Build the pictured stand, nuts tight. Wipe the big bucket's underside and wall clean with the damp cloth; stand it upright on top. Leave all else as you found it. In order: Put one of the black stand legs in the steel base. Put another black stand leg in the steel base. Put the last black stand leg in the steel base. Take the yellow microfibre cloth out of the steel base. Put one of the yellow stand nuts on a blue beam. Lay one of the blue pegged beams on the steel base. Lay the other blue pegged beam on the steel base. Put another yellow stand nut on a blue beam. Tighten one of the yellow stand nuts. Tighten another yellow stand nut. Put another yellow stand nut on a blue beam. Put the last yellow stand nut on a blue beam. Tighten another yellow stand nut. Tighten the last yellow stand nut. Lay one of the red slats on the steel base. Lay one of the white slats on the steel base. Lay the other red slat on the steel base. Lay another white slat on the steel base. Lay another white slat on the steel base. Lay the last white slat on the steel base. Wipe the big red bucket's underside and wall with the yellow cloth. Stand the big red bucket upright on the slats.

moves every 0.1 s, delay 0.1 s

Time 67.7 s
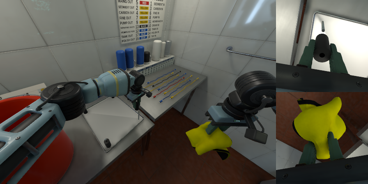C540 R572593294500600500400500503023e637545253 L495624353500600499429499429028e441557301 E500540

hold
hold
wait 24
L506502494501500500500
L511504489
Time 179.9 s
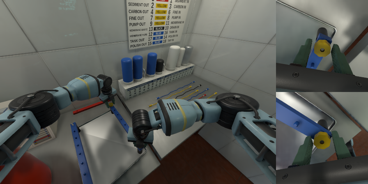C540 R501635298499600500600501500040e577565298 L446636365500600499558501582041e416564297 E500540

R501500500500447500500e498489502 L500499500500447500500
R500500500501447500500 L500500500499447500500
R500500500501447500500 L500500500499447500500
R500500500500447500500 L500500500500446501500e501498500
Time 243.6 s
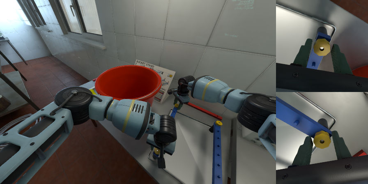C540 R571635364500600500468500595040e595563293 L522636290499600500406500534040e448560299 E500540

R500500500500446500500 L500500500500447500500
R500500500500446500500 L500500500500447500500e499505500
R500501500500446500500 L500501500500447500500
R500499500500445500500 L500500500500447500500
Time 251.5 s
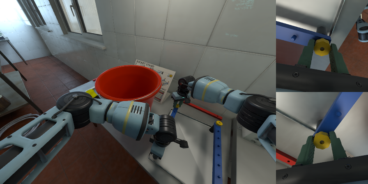C540 R571635364499600500402499481031e595564293 L522636290499600499451498413031e447565299 E500540

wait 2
R501500500500523500500 L501500500501523500500
R501500500500546500500 L501500500500545499500e502492501
R501500500500554499500 L501500500500552499500
R501500500500555499500 L500500500500553499500
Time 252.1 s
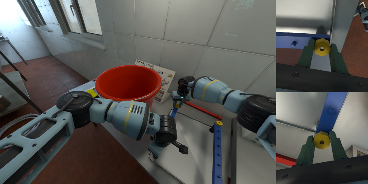C540 R571635364499600500401499514031e596564293 L522636290499600499425499434031e448563299 E500540

R501500500500555500500e500496500 L500500500500554499500e501494500
R501500500500554499500 L500500500500553500500
R501500500500555499500 L500500500500553500500
R501500500500555500500 L500500500500553500500e501494501
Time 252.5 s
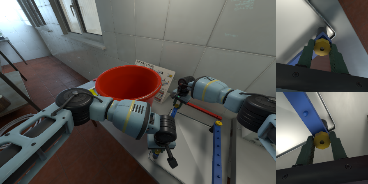C540 R571636364499600501435499576031e595563293 L522636290499600499400499499031e449561299 E500540

R501500500500554500500 L499500500500553499500
R501500500499554500500 L499500500500553499500
R501500500499553500500 L499500500500553500500e501495500
R501500500499553500500 L499500500500553500500
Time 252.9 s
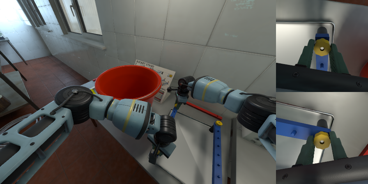C540 R571636364499600501513499599031e595563293 L522636290500600500431500572031e449559299 E500540

R501500500499554500500 L499500500500553500500
R501500500499555500500 L499500501500553500500e501495501
R501500500499555500500 L499500501500553500500
R501500500500554500500 L499500501500553500500
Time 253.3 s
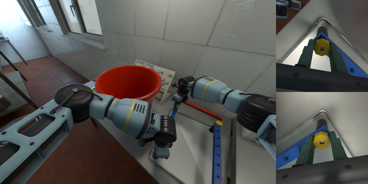C540 R571636364499600501581500558031e595564293 L522636290500600500504500600031e450558300 E500540

R501500500500554500500 L499500501500553500500e501495500
R501500500499554500500 L499500501500553500500
R501500500499555500500e498496501 L499500502500553500500
R501500500500555499500 L499500502500553500500
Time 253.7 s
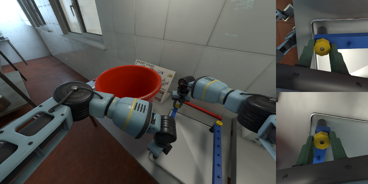C540 R571635364499600501598501480031e595563293 L522636290500600499575501566031e450556299 E500540

R501500500500554499500 L499500502500553500500
R501500499499554500500 L500500501500553500500e502496500
R501500499499554500500 L500500501500552500500
R501500500499554500500 L500500501500553500500
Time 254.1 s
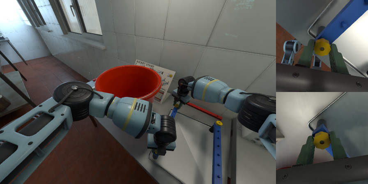C540 R571636364499600501551501414031e595563293 L522636290500600499600500491031e450555300 E500540

R501500500499554500500 L500500501500554500500e501497500
R501500500499555500500 L500500501500554499500
R501500499499555500500 L501500501500554499500
R501500499499550500510 L501500501500549499510e501497500
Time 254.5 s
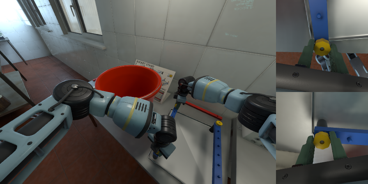C540 R571636364499600501472501404031e596563293 L522636290499600499562500422031e451554299 E500540

R501500499499532500500 L501500501500532499500
R500499500499513500500 L501500500500513500500
hold
hold
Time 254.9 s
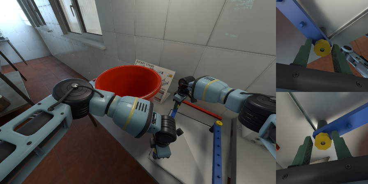C540 R571635364500600500422500437041e595562293 L522636290499600500508500400041e451553299 E500540

hold
hold
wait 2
R500501500500477500500 L499500500500477500500
R500500500500454500500 L500500500500455500500
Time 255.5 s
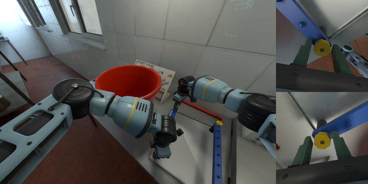C540 R571635364500600500422500437041e595562293 L522636290499600500508500400041e451553299 E500540

R500500500500447500500 L500500500500448500500e499501500
R501500500500447500500 L500500500500448500500
R501500500500446500500 L500500500500447500500
R500500500500446501500 L500500500500447500500e500501500
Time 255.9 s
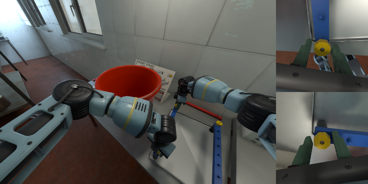C540 R571636364500600500486500401041e595563293 L522636290499600499573500432041e450554299 E500540

R500500500500446501500 L500500500500447501500
R500500500501446500500 L500500500500447501500
R500500500501446500500 L500500500500447500500e500502500
R500500501500446500500 L500500500501447500500
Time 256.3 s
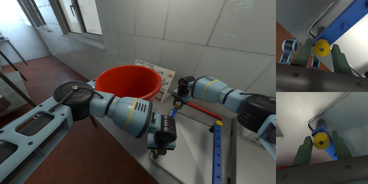C540 R571636364499600500555500416041e596563293 L522636290499600499600501495041e450556299 E500540

R500500500500446500500 L500500500500446500500
R500500500500445500500 L500500500500446500500e499502500
R500500500500446500500 L500500500500447500500
R500500500500446500500 L500500500500448500500
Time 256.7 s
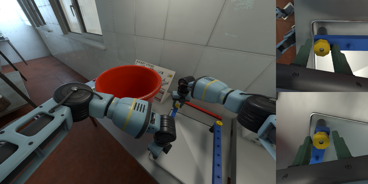C540 R571636364500600500600500494041e595563293 L522636290500600499564501577041e450556299 E500540

R500500500500446500500 L500500500500447501500e500502500
R500500500500447501500 L500500500500447501500
R500500500500446501500 L500500500500447500500
R500500500500446500500e499497501 L500500500500447500500e498503500
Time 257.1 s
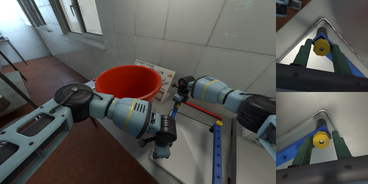C540 R571635364500600500572500569041e595564293 L522636290499600499489500599041e450558299 E500540

R500500500500446500500 L500500500500447500500
R500499500500446500500 L500500500500447500500
R500500500500445500500 L500500500500446500500e499504500
R500500500500446500500 L500500500500447500500
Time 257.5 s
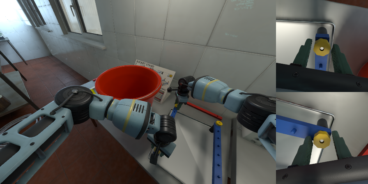C540 R571635364500600500498500600041e595563293 L522636290499600499421500561041e449560299 E500540

R500500500500446500500 L500500500500447500500
R500500500500446500500 L500500500500447500500e499504499
R500500500500445501500 L500500500500447501500
R500500500500446501500 L500500500500447501500
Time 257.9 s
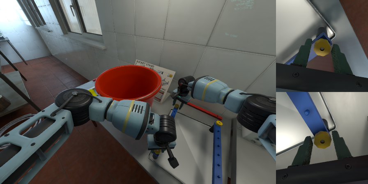C540 R571636364500600500425500567041e595563293 L522636290500600499401499485041e448562299 E500540

R500501500500447500500 L500501500500447500500e498505500
R500500500500450500481 L500500500501451500481
R500500500500468500500 L500500500500469500500
R501500500500487500500 L500500500500487500500
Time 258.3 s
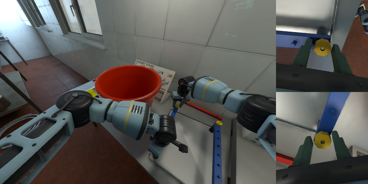C540 R571636364499600500400499493033e595564293 L522636290499600499441499419035e448564299 E500540

R501500500
hold
hold
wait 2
R501500500500523500500 L500500500500523500500
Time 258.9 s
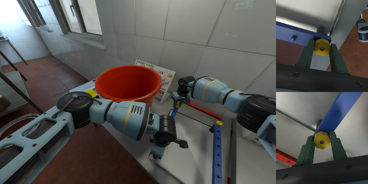C540 R571636364499600500402499481031e595564293 L522636290499600499451499413031e448565299 E500540

R501500500500546499500 L500500500500545500500e502493501
R501500500500554499500 L500500500500552500500
R501500500500554500500 L500500500500553500500
R501500500500554500500 L500500500500553499500e501493501
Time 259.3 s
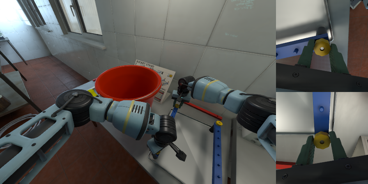C540 R571636364499600501406499535031e595564293 L522636290499600499413499450031e448563299 E500540

R501500500500554499500e499496501 L500500500499553499500
R501500500499554499500 L500500500500553500500
R501500500499554500500 L500500500500553500500
R501500500500554500500 L500500500500553500500e501495500
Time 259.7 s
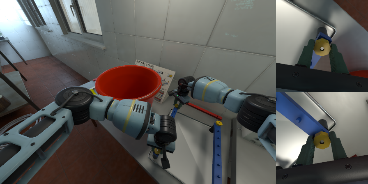C540 R571636364499600500472499596031e595563293 L522636290499600500408499538031e449560299 E500540

R501500500500554499500 L499500500500553500500
R501500500500554499500 L499500500499553500500
R501500500499554499500 L499500500499553500500e501495501
R501500500499554500500 L499500500500553500500
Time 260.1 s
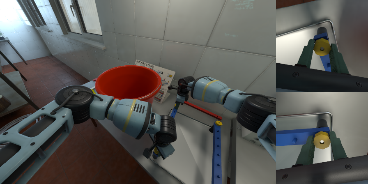C540 R571636364499600501551500586031e595563293 L522637290499600499464500593031e449559299 E500540

R501500500500554500500 L499500500500553500500
R501500500500554500500 L499500501499553500500e500496500
R501500500500554500500 L499500501499553500500
R501500500499554500500 L499500501500553500500
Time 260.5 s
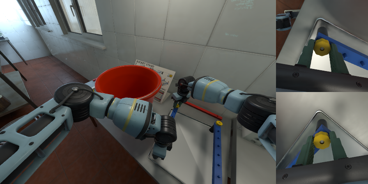C540 R571636364499600501598500521031e595563293 L522636290499600499543501590031e450557299 E500540

R501500500499555500500 L499500501500553500500e501496500
R501500500500554500500 L499500501500553500500
R501500500500554500500 L499500501500553500500
R501500500500554500500e500497501 L500500501500553500500e501497500
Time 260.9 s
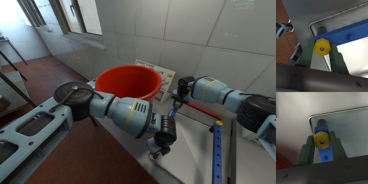C540 R571636364499600501587501451031e595564293 L522637290499600499591501540031e450556299 E500540

R501500500499554500500 L500500501500553500500
R501500500499554500500 L500500501500553500500
R501500500500555499500 L500500501500553500500e500497500
R501500500500555499500 L500500501500554500500
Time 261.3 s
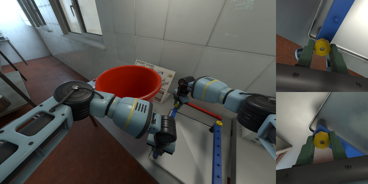C540 R571636364499600501512501401031e595563293 L522637290499600499588501453031e451555300 E500540

R501500500499553500500 L500500501500554500500
R501500500499554500500 L500500500499555500500e501497500
R501500500500551500510 L499500500499551500500
R501500500500533500500 L500500500500532500500
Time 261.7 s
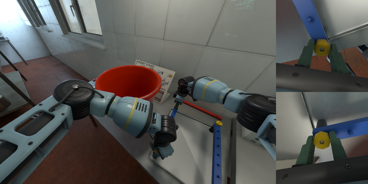C540 R571636364499600501437500423031e595563293 L522637291499600499529499404032e451554299 E500540

R501500500499513500500 L500500500500512500500
hold
R499500500500500500500
hold
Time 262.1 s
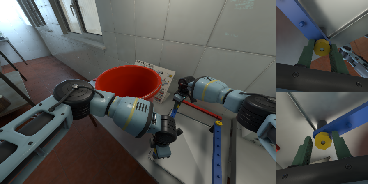C540 R571636364500600500422500437041e595563293 L522637290499600499510500401031e451554299 E500540

hold
hold
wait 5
R500500500500478500500 L499500500500501500510
R500500500500456500500 L499500500500500500509
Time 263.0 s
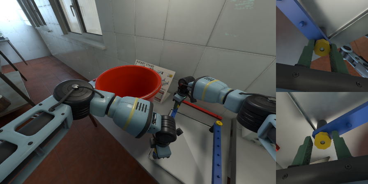C540 R571636364500600500425500434041e595563293 L522637290499600499510499400031e451554299 E500540

R500500500500448500500
R500500500500449500500
R500500500500448500500
R500500500500448500500
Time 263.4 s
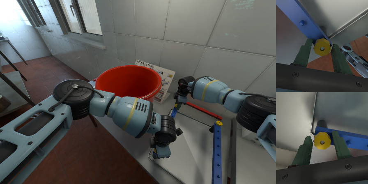C540 R571636364500600500492500400041e595563293 L521637290499600499510500400040e451554299 E500540

R500500500500448500500 L500500501500494500500
R500500500500449500500 L500500501500488500500
R500500500500448500500 L500500500500486500500
R499500500500448501500 L500500500500485500500
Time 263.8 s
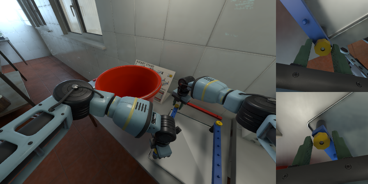C540 R571636364500600500566500425041e595564293 L521637291499600499522500402040e451554299 E500540

R500500500500448501500e501497500 L500500500500485500500e500497500
R500500500500448500500 L500500500500485500500
R500500500501449500500 L500500500500486500500
R500500500500451500481 L500500500500486500500
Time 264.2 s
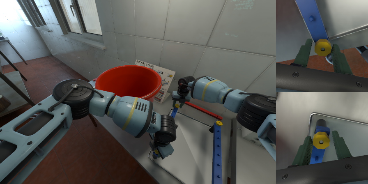C540 R571636364500600500599500485041e595563293 L521637291499600499541500409040e451554299 E500540

R501500500500469500500 L500500500500485500500
R500500501500488500500 L500500500500485500500
L500500500500485500500
L501500500500486500500
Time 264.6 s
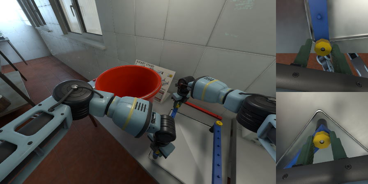C540 R571636364500600500594500533031e595563293 L521637291499600499563500422040e450554300 E500540

L500500500500486500500
L500500500500486500482e501497500
L500500500500491500500
L501500500500496500500
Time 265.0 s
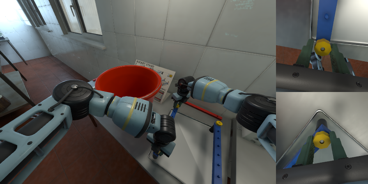C540 R571636364500600500594500533031e595563293 L522637290500600499577500437031e450554300 E500540

L500500501
hold
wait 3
R501500500500522500500 L500500501500503500500
R501500500500544500500 L500500501500507500500
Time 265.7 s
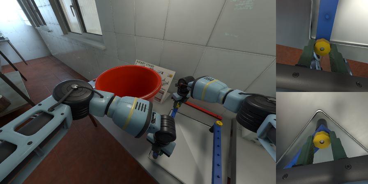C540 R571636364500600500594500533031e595563293 L522637290499600499579500438031e451554300 E500540

R501500500500552500500 L500500501501510500500
R501500500500552500500 L500500501501510500500
R501500500500553500500 L499500500500510500500
R501500500500553500500 L499500500500510500500
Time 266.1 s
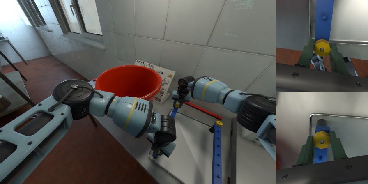C540 R571636364499600500593501463031e595563293 L522636291500600500572500431031e451554299 E500540

R501500500500553499500 L499500500500511501500
R501500500500552499500e500496501 L499500500500510501500
R501500500500552500500 L499500500500510500500
R501500500500552500500 L499500500500510500500
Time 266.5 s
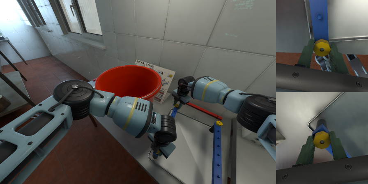C540 R571636364500600501548501412031e595563293 L522636291499600499563500422031e451554299 E500540

R501500499499553500500 L499500500500510500500
R500500500500550500500 L499500500500509500500
R499500500500530500500 L499500500500506500500
R499500500499511500500
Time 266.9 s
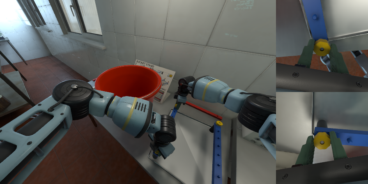C540 R571636364500600501465501406031e595563293 L521636291499600499551500414031e450554300 E500540

hold
hold
hold
R500500500500523500500
